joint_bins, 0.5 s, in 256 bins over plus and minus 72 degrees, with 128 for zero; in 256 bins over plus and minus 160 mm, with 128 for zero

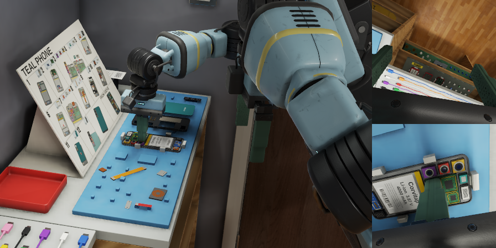R joints 120 71 -95 107 -91 86 -39, 473 -402 31, 0 0 -100, 97 -26 0, 0. L joints 160 40 -82 114 -46 106 -97, 329 157 335, 0 0 -100, 0 100 0, 110. Torso joints 378. Base. Camera 538 923 744, -12 -88 -45, -99 10 7

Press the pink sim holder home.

125 127 127 126 127 125 126 1 128 127 128 127 128 128 128 255 128 128 128 128
